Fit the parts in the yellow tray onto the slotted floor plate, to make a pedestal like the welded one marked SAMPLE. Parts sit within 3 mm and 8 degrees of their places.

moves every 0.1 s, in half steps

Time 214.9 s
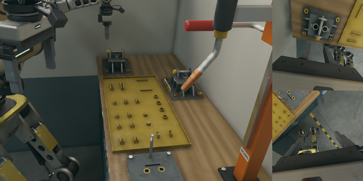C530 R448569373500600500473500404110e380530353 L464620596500600500513500401040e395582582

hold
hold
hold
hold
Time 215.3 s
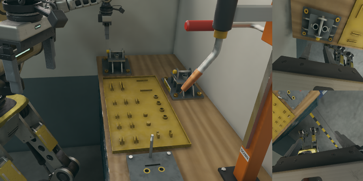C530 R448569373500600500473500404110e380530353 L464621596500600500513500401040e395582582

done
